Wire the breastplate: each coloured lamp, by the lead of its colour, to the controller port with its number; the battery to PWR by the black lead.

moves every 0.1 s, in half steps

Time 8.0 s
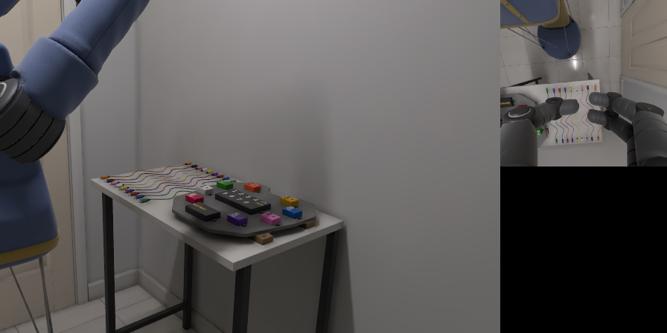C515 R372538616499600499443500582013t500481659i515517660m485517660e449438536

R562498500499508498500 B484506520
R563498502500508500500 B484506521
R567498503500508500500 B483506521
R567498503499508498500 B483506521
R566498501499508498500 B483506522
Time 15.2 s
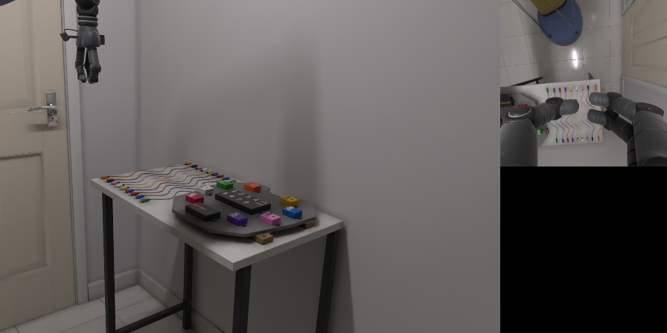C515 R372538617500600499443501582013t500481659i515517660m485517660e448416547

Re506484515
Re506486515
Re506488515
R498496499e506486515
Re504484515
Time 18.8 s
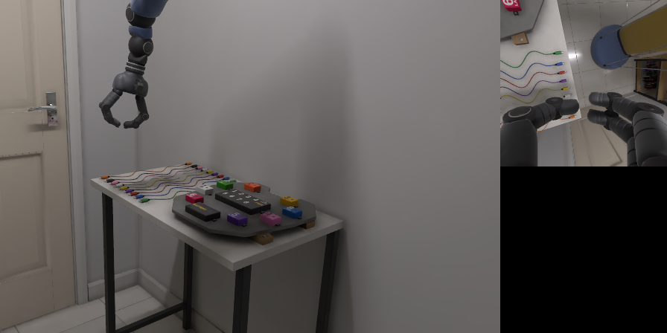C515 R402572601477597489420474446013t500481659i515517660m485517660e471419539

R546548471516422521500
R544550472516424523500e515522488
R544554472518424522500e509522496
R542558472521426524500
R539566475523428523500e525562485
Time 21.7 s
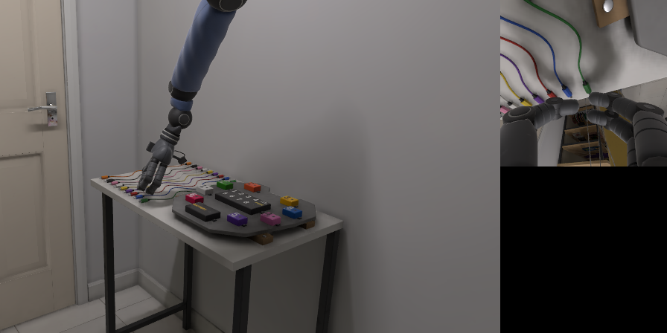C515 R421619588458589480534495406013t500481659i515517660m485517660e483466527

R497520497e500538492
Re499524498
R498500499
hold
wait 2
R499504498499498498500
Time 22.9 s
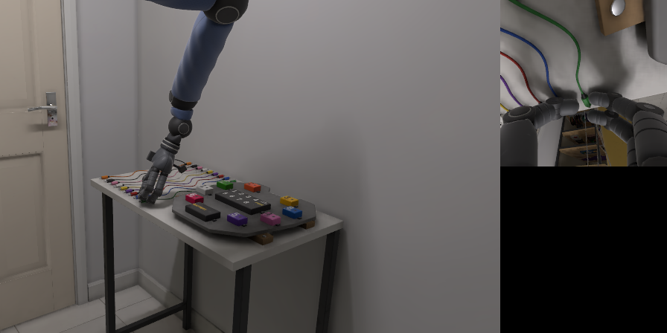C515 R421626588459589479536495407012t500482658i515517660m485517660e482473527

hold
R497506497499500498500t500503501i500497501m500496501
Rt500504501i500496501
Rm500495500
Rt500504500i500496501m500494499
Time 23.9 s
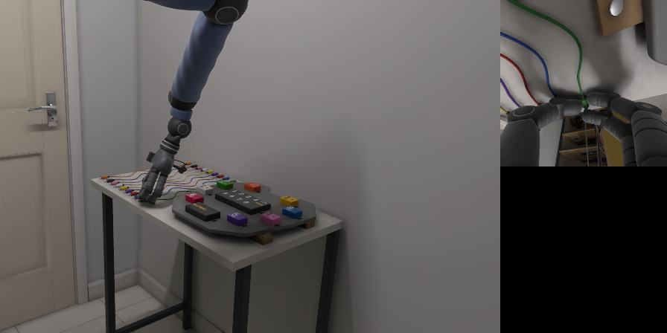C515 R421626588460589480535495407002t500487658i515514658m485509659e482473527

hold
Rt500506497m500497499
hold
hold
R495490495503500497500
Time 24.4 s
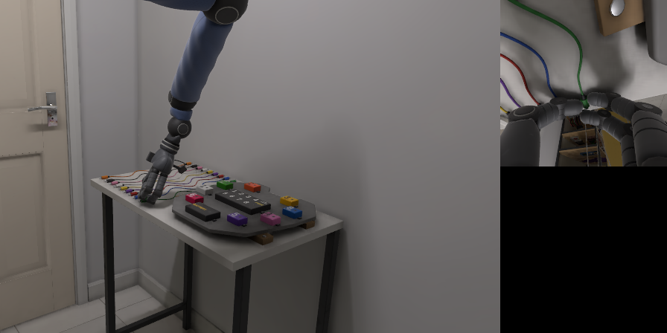C515 R421626588460589480535495407000t500487658i515515658m485505658e482473527

R487482491508500492500
R475480477518500481500t500505498
R462484466528500472500t500502498i500495498m500502501
R457490462535502466500t500502499e527510443
R457496464536502464500e518528452
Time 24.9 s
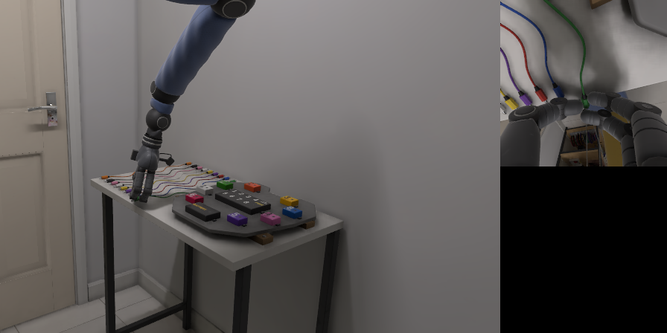C515 R417624583474596494535503406000t500488659i515515660m485506658e487470518

R463508468535502462500e509532473
R466518474534500462500t500503498e495544495
R474532478532500463500t500504498i500495498m500499500e490572492
R481540484530502465500i500494498e489584488
R489536488524502473500t500505497i500494497
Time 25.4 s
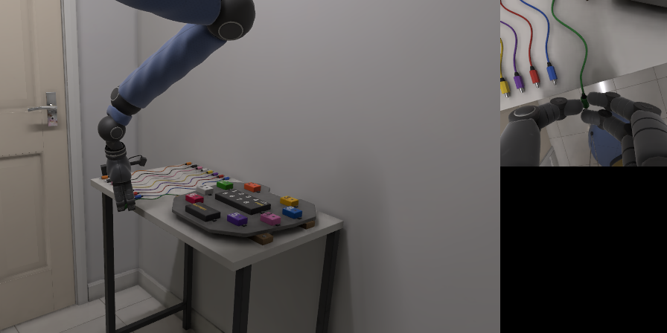C515 R409629577509596525539520410001t500487659i515514660m485507658e486485515

R492526494516500483500i500493497m500498500
R495512497508500492500i500494497m500499500
Rt500504497
Rt500502499i500496498m500502501
hold
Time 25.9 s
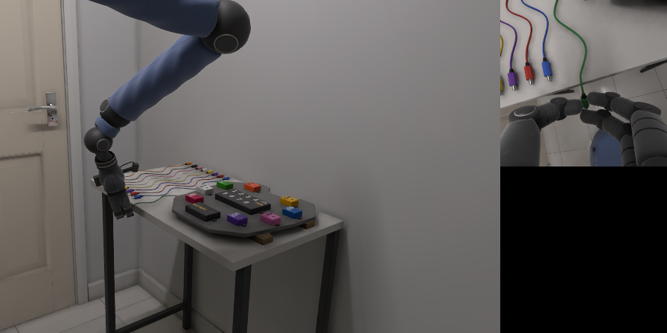C515 R409633577517593532540523411000t500487659i515514660m485506658e484490515

Ri500497498
Rt500501500i500499500m500499500
R498498499t500499499i500501500m500499499
Rt500498499i500503500m500501499
Rt500496499i500504500m500503499
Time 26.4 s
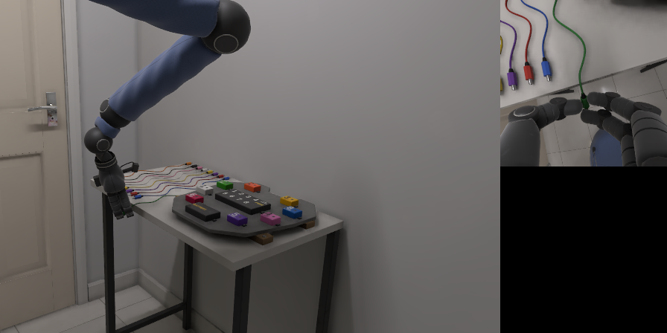C515 R409633576517593532540523411001t500487659i515514660m485506659e484490515

Rt500494500i500505500m500509500
Ri500502500m500509501
Ri500499500m500508502
Ri500499500
hold
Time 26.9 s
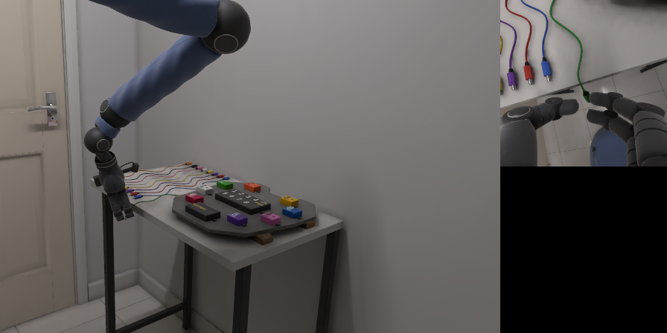C515 R409633576517593532540523411013t500481659i515518660m485516659e484490515

hold
Rt500501500
hold
R498498499498500501500
R497496497491496506500
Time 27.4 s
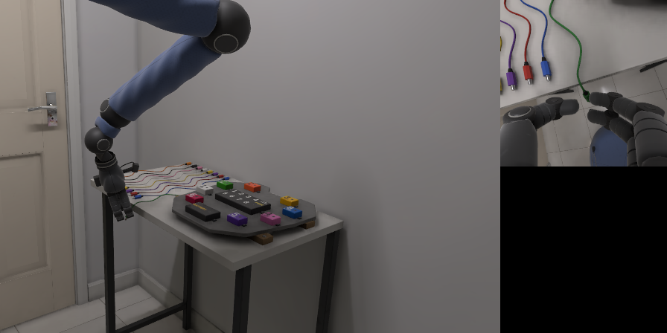C515 R409633576516594531540523411013t500481659i515518660m485517660e484490515

R499494496483492515500
R502492493474486526500
R502492491467482533500
R500490492464480536500
R500490492466482536500
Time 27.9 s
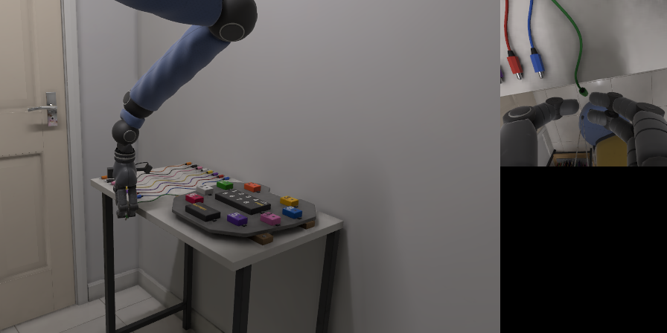C515 R409632574489599507548511413013t500482659i515518660m485517660e487483512

R501490496475486529500e503480503
R501494498483490521500e500490506
R499496498490494511500
hold
hold
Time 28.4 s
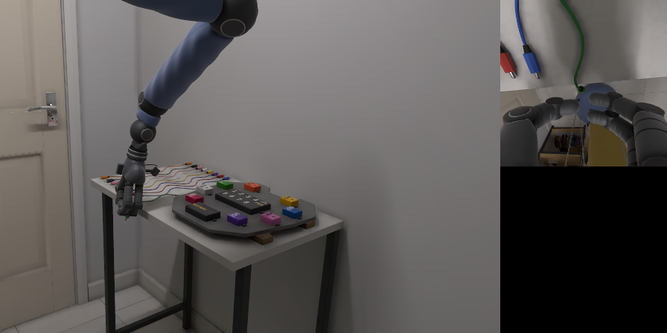C515 R409631573476597495552509415013t500482659i515518660m485517660e488480513

hold
hold
R499504504496500501500
R501510510493498504500
R504512514493498504500
R504512514
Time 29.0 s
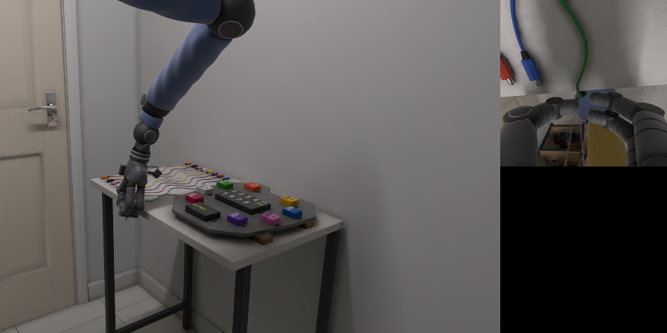C515 R410633574474596492553507415013t500482659i515518660m485517660e486482516

R503508510498500501500
R499504504
hold
R498500501
Rt500504500i500496500m500496500
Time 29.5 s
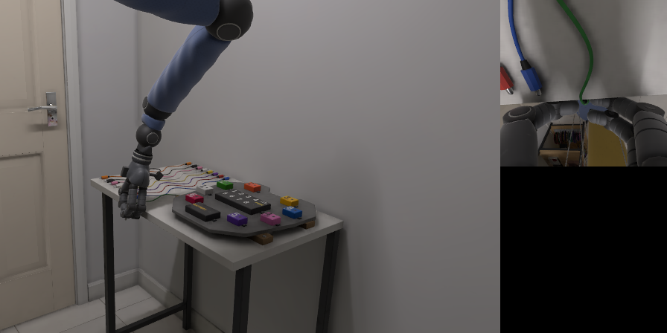C515 R410635576474596491553506415013t500482659i515518660m485517660e485483518

Rt500505500i500495500m500495500
hold
Rt500504500i500495500m500495500
Rt500498500i500501500m500495500
Ri500501500
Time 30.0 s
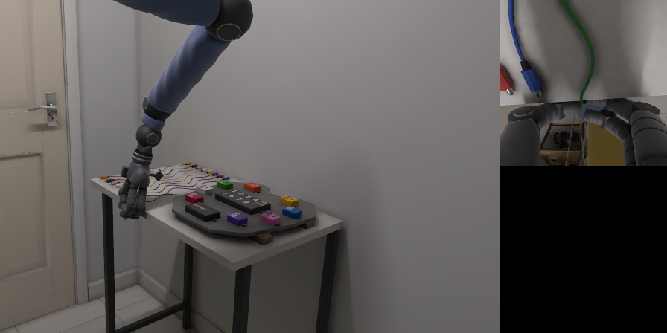C515 R410635576474596491553506415004t500486659i515514661m485510660e485483518

Rt500502498i500497498m500499499
Rt500509495i500492496m500496497
Rt500510495i500491496m500496497
Rt500506497i500493497m500497498
Rt500506497
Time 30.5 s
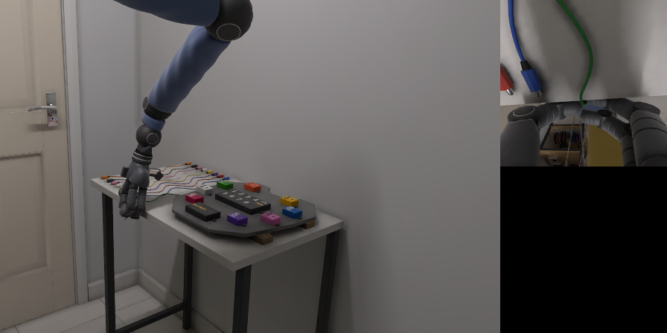C515 R410635576474596491553506415000t500487658i515514660m485505657e485483518

hold
Ri500492497
R498494499
R497476497
R495452497
R493416496
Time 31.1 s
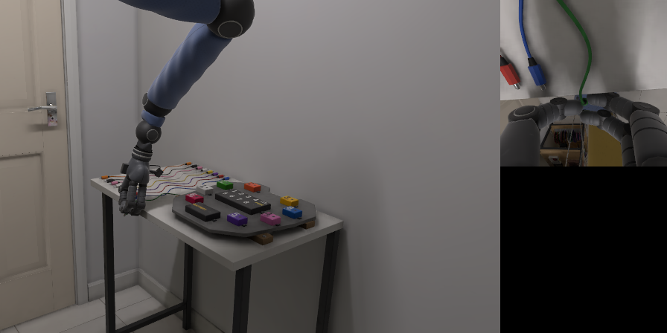C515 R410631576474596491552506415000t500488658i515514661m485505657e486480516

R490386494e520436480
R491366496t500507497i500491496m500498500e521422478
R493360498498502501500t500508495i500489494m500497499e519424477
R493362498494514500500t500510495i500488494m500496499e516428475
R491364498489528499500t500511493i500486493m500496498e514434474
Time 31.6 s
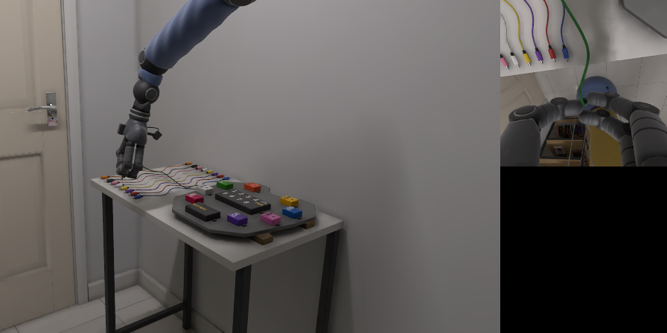C515 R409598575474596492549506413000t500488658i515514661m485503657e492462509

R488370495487542499500t500512493i500485492m500496498
R485374490485552498500t500513491i500484491m500496497e514444465
R479380483482558496500t500512492
R475382482481562497500t500513492i500483490m500495497
R472386478481564497500m500495498
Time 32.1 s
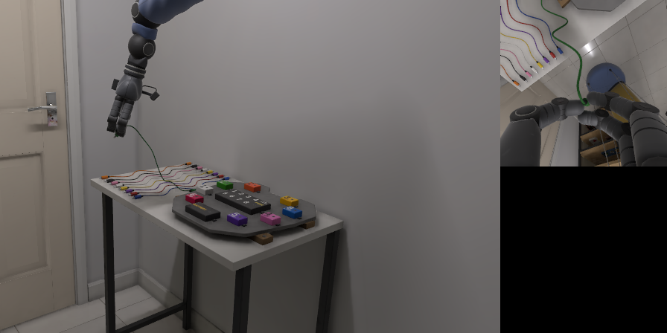C515 R406567572473596492505493400000t500490658i515514661m485502656e495448501

R471392475481568497500e506456469
R470394473479568497500e506456469
R470396471479570499500e502458468
R469402467477570500500e503464466
R473408461477572498500e506468461
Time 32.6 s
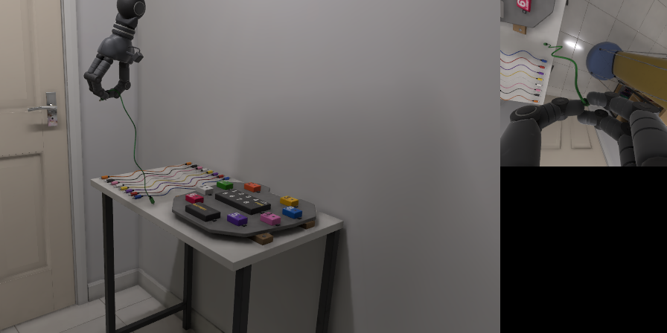C515 R399543566471596494452480415000t500490658i515514661m485501656e496436493

R486438448477572498500e512486443
R503474439477572498500e518504427
R520526443477572500500e516530426
R534566456477574498500
R541588467475572498500
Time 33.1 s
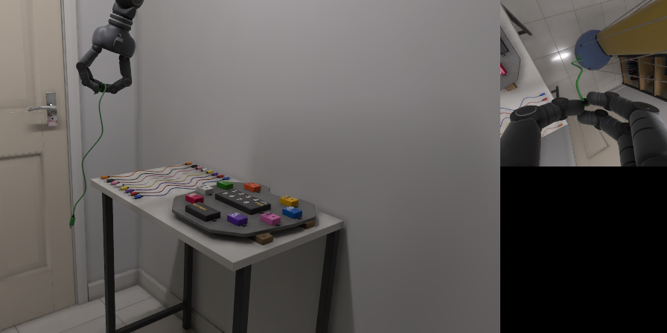C515 R401539552469595494409469474000t500490658i515514660m485501656e499439478

R543590476477572498500
R547588482479572497500e508546442
R554582484479572497500
R563576490477572498500
R573572495477572498500
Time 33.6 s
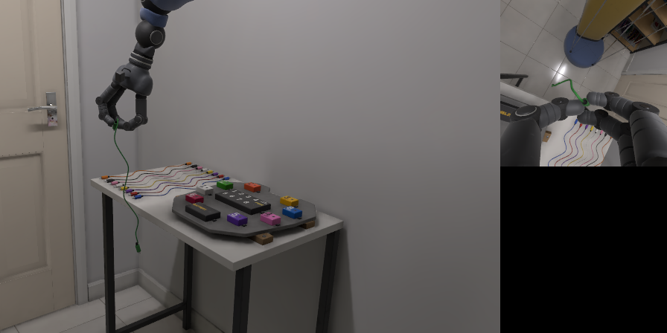C515 R416562548466594495413471541000t500490658i515513660m485501656e501451465

R582562503477572498500
R588552512477570498500e502514468
R592540521477570498500
R594530527478568495500
R597524530478566495500
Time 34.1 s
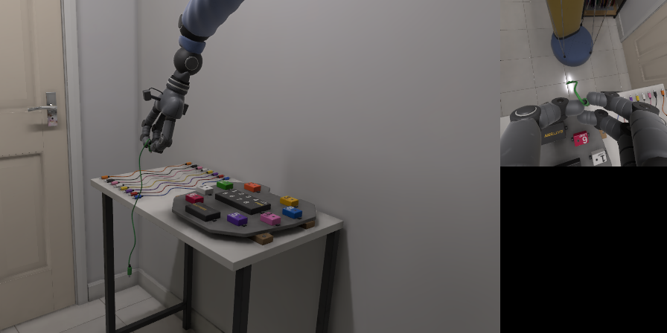C515 R439575552464593496456487589000t500490658i515513660m485501656e501456458

R599520532477566498500
R602518535477566498500
R602518535479562497500e499504519
R605522537479560499500e499506529
R605526539481556499500e500510539
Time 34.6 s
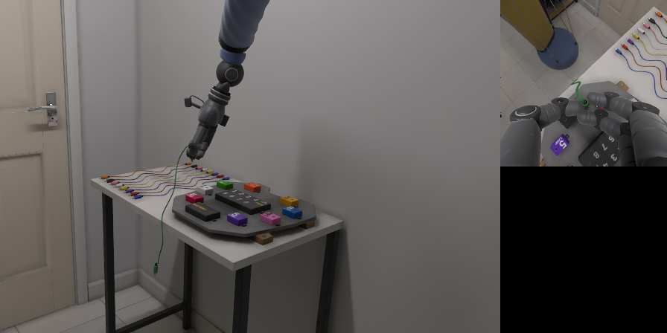C515 R467582561463593498512508599000t500490658i515513660m485501656e501457462

R600538536483550498500t500512493i500482490e501518549
R592550534485542498500
R573566526491526496500
R551574520497512497500
R525560510
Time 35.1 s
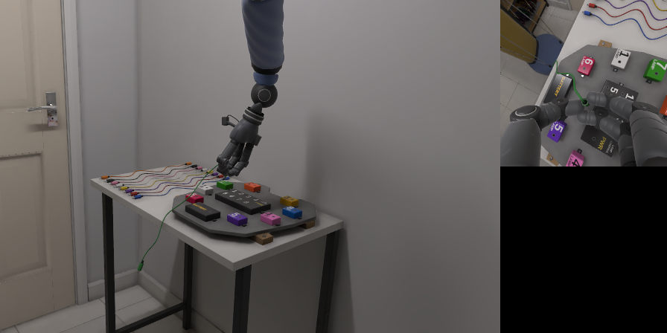C515 R489597568462592498542519589000t500490658i515513660m485501656e500464474

R511540503
R502516501
Rt500509495i500484492m500499499
R496496499t500506497i500487493m500501500
Rt500504498i500488494m500502501
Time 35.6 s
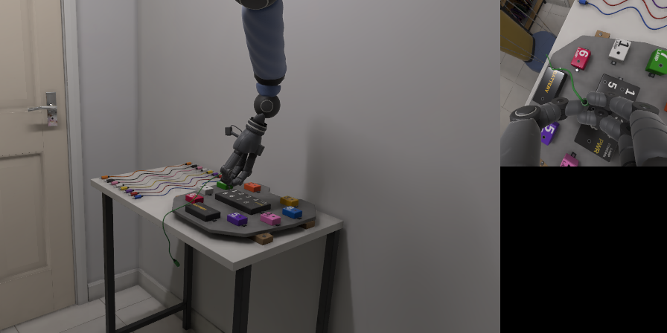C515 R491602569462593499542518589000t500489658i515513660m485501657e499467476

hold
Ri500489494
hold
hold
hold
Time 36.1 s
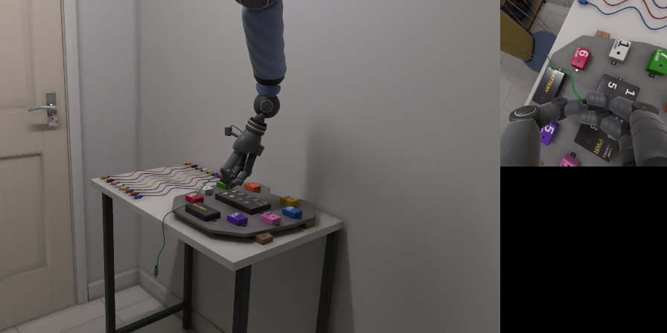C515 R490603569463593499542518589000t500488659i515513660m485502657e499467476

hold
hold
hold
hold
hold
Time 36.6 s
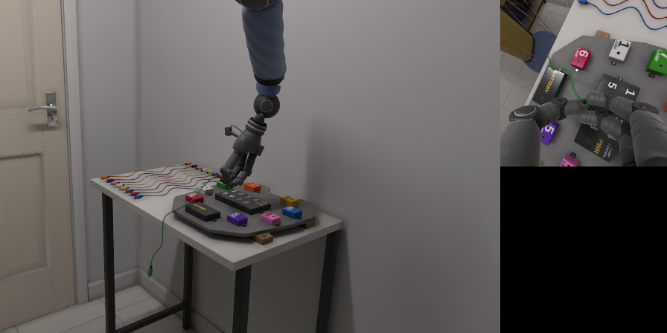C515 R490603569463593499542518589000t500488659i515513660m485503657e499467476

hold
hold
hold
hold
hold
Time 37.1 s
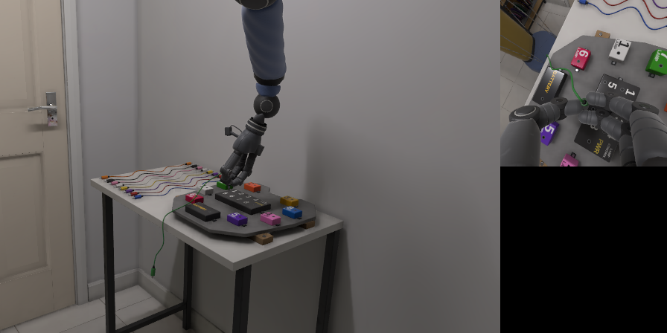C515 R490603569463593499542518589000t500488659i515513660m485503657e499467476

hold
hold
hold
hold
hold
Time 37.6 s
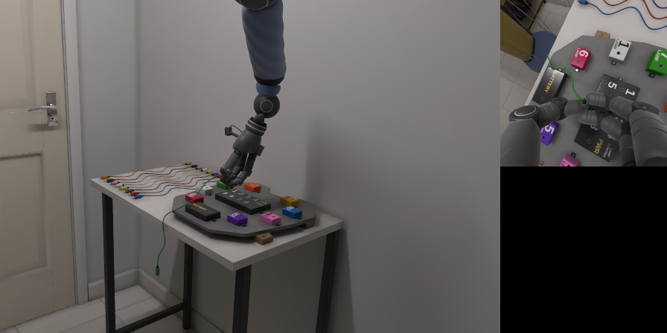C515 R490603569463593499542518589000t500488659i515513660m485503657e499467476

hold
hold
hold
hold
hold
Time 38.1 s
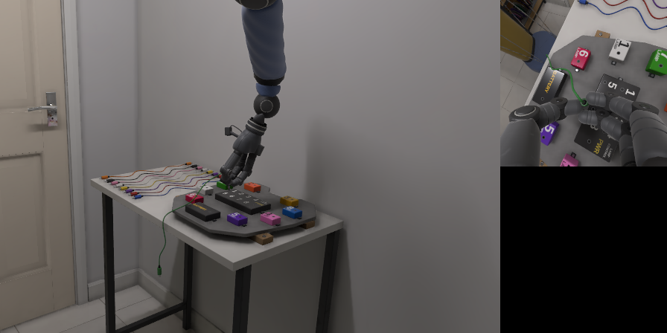C515 R490603569463593499542518589000t500488659i515513660m485503657e499467476

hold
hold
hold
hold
Rt500507496i500490496
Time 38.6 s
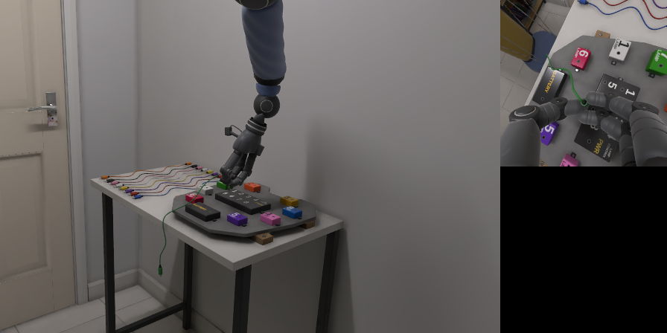C515 R490603569463593499542518589000t500488659i515513660m485503657e499467476

hold
hold
hold
hold
hold
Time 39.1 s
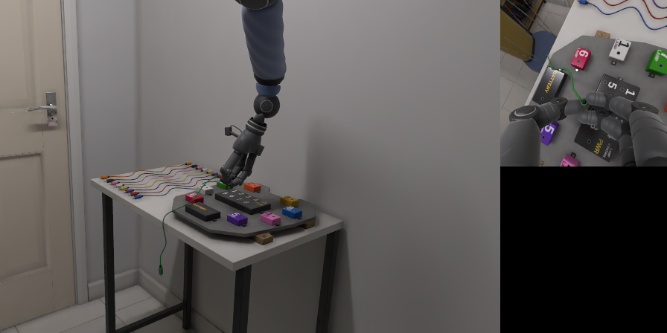C515 R490603569463593499542518589000t500488659i515513661m485503657e499467476

hold
hold
hold
R504502499501494502500
R512508499503488505500
R517512502506486509500
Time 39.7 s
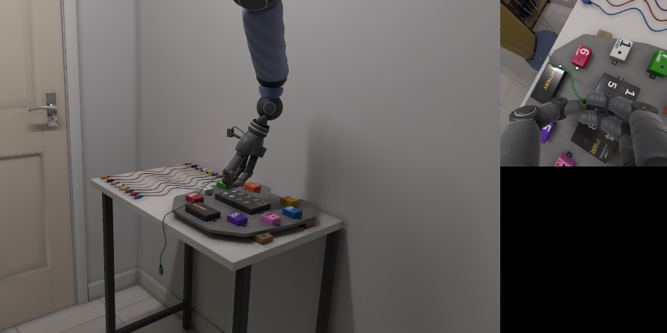C515 R492604569460592498537518591000t500488659i515513661m485503657e499467478

R518514499506484509500
R516518498505488505500e495508535
R512524499502494501500e494514533
R506522500e494518524
R500518500e494520518
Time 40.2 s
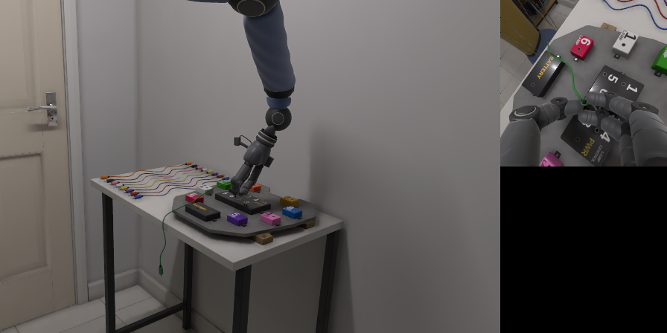C515 R496610569457590498530516594000t500488659i515513661m485503657e498470483

R496512499e495514514
R495510497e495510512
R498508499
R498506501
R498508499
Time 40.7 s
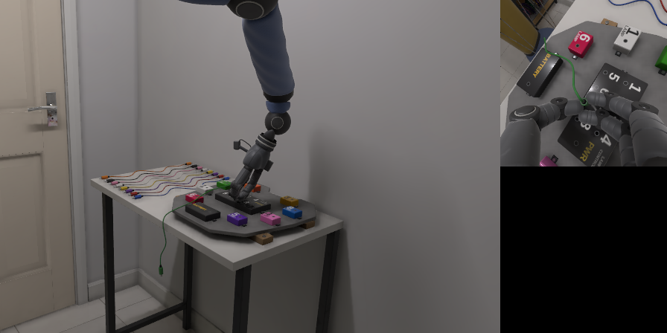C515 R496613569457590498530516594000t500488659i515513661m485503657e498471485

R498508499t500507496i500489494
Rt500509496i500488494m500499499
Rt500510495i500487493m500497498
Rt500511494i500486493m500496498
Rt500513493i500485492m500496498
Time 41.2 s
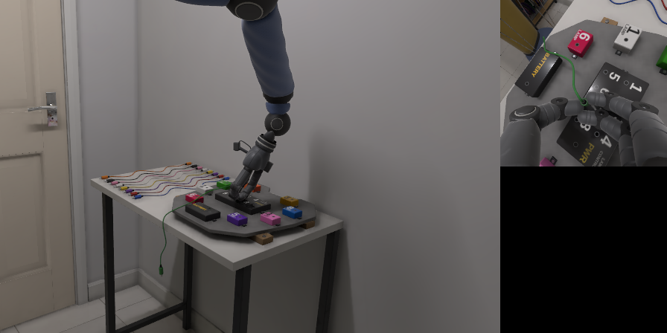C515 R496614569457590498530516594000t500489658i515513660m485501656e497472485

Rt500516490i500481489m500493496
R498504499t500522485i500476485m500489492
R498506499t500523484m500489492
R498508501i500475484m500489492
R500510500
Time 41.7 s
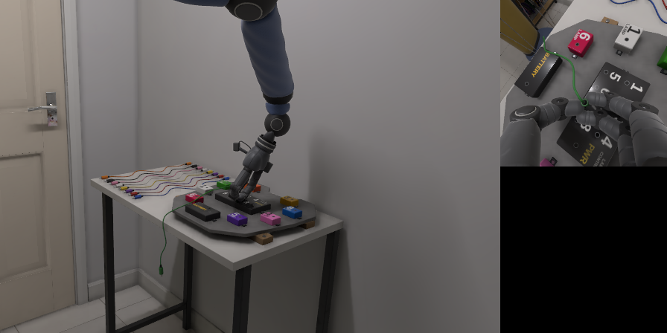C515 R496614569457590498530516594000t500489657i515513660m485499656e497472485

R500512500
R500514500t500523483i500477487
hold
hold
R500514500500500492500
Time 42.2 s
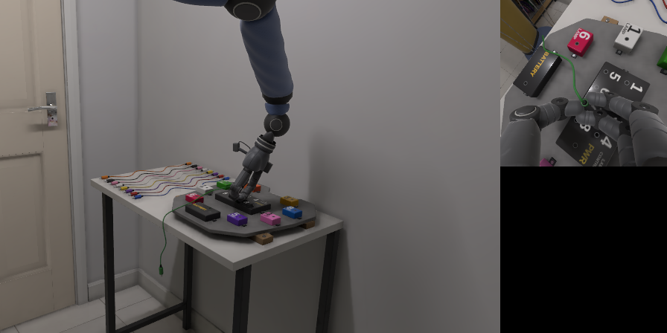C515 R496614569458591499530515594000t500489657i515513660m485499656e497473485

R502516499500500484500
R502518499500502484500
R504518501500502485500
R504520501499500488500
R504522501499500488500
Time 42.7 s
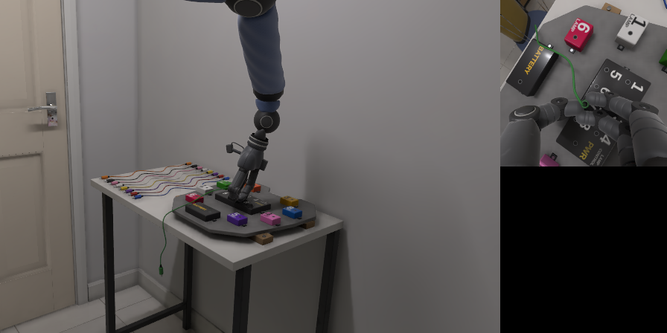C515 R496615569470595499531511595000t500489657i515512659m485499655e498471482

hold
hold
hold
R506522500500500500500
R508526500
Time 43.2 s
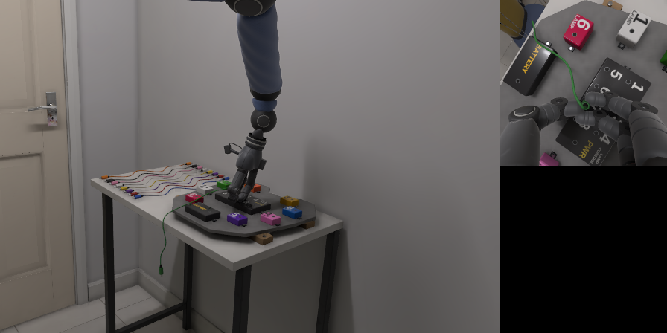C515 R496616570473596500531509595000t500489656i515511659m485498655e498471481

R508528500
R508530500498500501500
hold
R508530500t500524485
hold
hold
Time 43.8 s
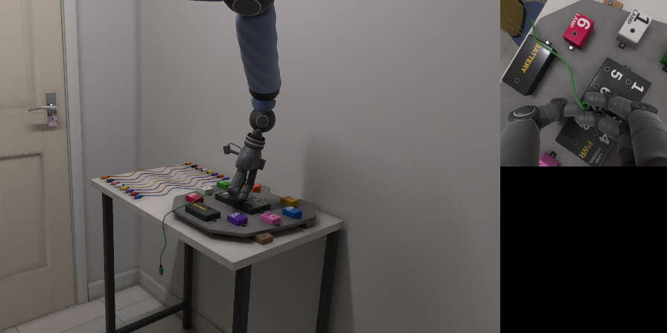C515 R496616570474597500531508595000t500489656i515511658m485498654e498471481

R502518499498500501500
R498506499500500500500
R496498499
R496494499
R496492501
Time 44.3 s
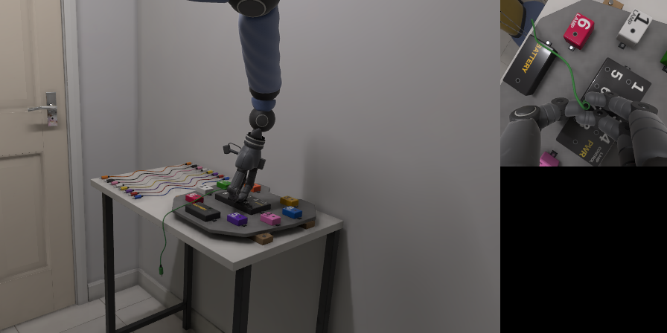C515 R496615569475597500531508595000t500490657i515512659m485499656e499470479

R496492501
hold
hold
hold
Rt500512492i500487494m500495496
Rt500499500i500499500m500499500
